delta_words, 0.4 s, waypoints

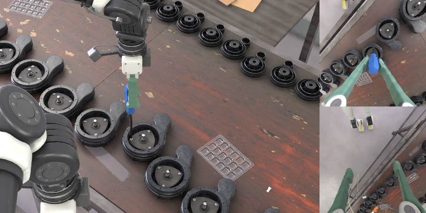R -130 836 416, 0 100 0, -12 0 99, 124. L -37 1049 909, 1 99 -12, -3 12 99, 23. Camera 1241, 2 77 64, 100 -3 0

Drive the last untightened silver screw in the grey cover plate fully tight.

R right 1 away 1 L left 2 down 5 near 4 tipaway 1 cw 48 tipright 5 close 23
